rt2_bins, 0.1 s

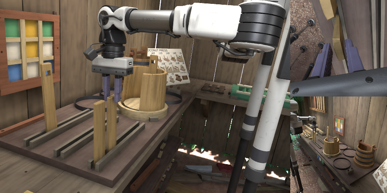R 565 273 216, -5 1 -100, 100 -6 -5, 24. Base. Camera 277 889 430, 28 -92 -29, -94 -32 10

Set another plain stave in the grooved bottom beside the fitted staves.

0 128 128 128 128 128 128 255 128 128 128
